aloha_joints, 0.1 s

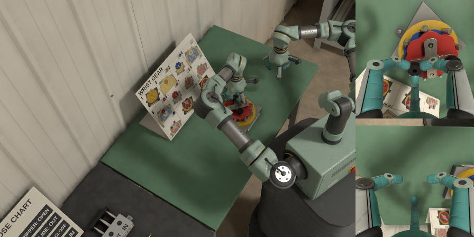R joints 104 40 -94 101 -116 112 122, 500 -201 125, 0 0 -100, 14 99 0, 56, tips 0 -35 137, 31 18 137, -31 18 137. L joints 110 12 -112 86 -95 90 -143, 519 29 90, -1 1 -100, -100 5 1, 22, tips 0 19 131, 18 -8 131, -16 -9 132. Torso joints 304. Base. Camera -390 770 1676, 51 -24 -82, -56 -82 -11
[1.919, 0.213, -1.958, 1.499, -1.651, 1.565, -2.489, 0.15, 0.000, 0.019, 0.131, 0.018, -0.008, 0.131, -0.016, -0.009, 0.132, 1.809, 0.696, -1.648, 1.754, -2.022, 1.962, 2.121, 0.39, 0.000, -0.035, 0.137, 0.031, 0.018, 0.137, -0.031, 0.018, 0.137, 0.304, 0.000, 0.000, 0.000]

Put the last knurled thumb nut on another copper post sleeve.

[1.923, 0.205, -1.970, 1.501, -1.647, 1.559, -2.820, 0.05, 0.000, 0.005, 0.122, -0.001, 0.003, 0.118, 0.000, 0.001, 0.120, 1.809, 0.696, -1.648, 1.754, -2.022, 1.962, 2.121, 0.39, 0.000, -0.036, 0.137, 0.031, 0.018, 0.137, -0.031, 0.018, 0.137, 0.304, 0.000, 0.000, 0.000]
